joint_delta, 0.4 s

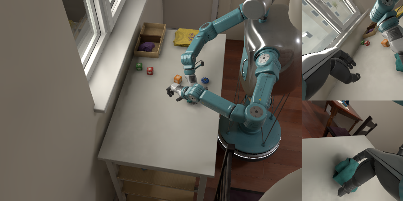R joints 72 -3 -76 72 79 -62 -37, 436 162 25, -1 2 -100, -21 98 3, 96, tips 15 -12 123, 21 103 125, 4 107 125. L joints 67 76 -56 110 93 -41 -13, 540 296 161, 20 -17 -97, -74 62 -26, 27, tips 15 -26 124, 21 -68 125, 4 -68 125. Torso joints 221. Base. Camera 496 1369 1423, 10 -63 -77, -99 -9 -6

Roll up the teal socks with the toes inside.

R502501478489514523491500t500500501i500503499m500500501 L500500500500500500500501t500500500i500500500m500500500 B500500500
